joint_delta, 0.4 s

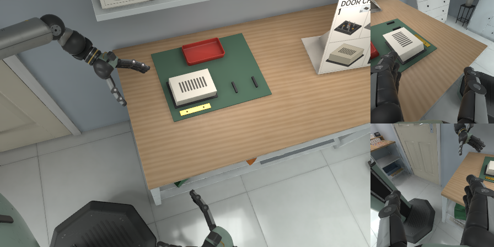R joints 26 60 -39 112 -64 36 119, 368 -118 215, -24 90 -36, 97 24 -4, 126, tips 0 -75 145, 23 74 147, 0 74 147, -23 74 147. L joints 13 61 -23 80 -54 32 110, 534 339 111, 39 -79 -47, -91 -41 -5, 126, tips 0 76 145, 23 -74 147, 0 -74 147, -23 -74 147. Torso joints 791. Base. Camera 321 -114 967, 28 25 -93, 77 -63 7

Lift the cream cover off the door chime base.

R501499499499499500500500 L502499498498499500499500 B535402631
